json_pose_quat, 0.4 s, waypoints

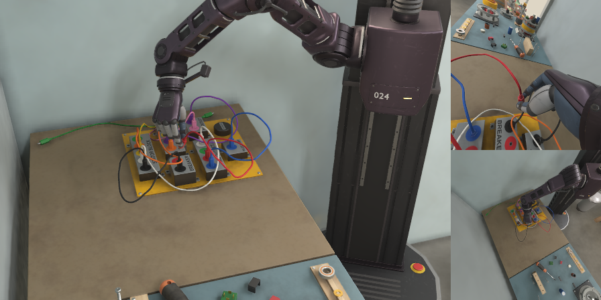R 373 -473 137, -1 21 -98, 100 -5 -2, 2, tips 13 29 104, 14 48 105, 5 38 53, -9 36 47, -18 35 42. Base. Camera 1415 -99 829, -81 -21 -55, -24 97 -1
{"arm": {"position": [0.373, -0.473, 0.137], "rotation": [0.081, -0.720, -0.686, -0.069], "gripper": 0.002, "thumb": [0.013, 0.029, 0.104], "index": [0.014, 0.048, 0.105], "middle": [0.005, 0.038, 0.053], "ring": [-0.009, 0.036, 0.047], "little": [-0.018, 0.035, 0.042]}, "base": [0.000, 0.000, 0.000]}

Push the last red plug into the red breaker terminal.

{"arm": {"position": [0.338, -0.487, 0.135], "rotation": [0.156, -0.733, -0.636, -0.182], "gripper": 0.000, "thumb": [0.015, 0.039, 0.101], "index": [0.015, 0.038, 0.102]}}
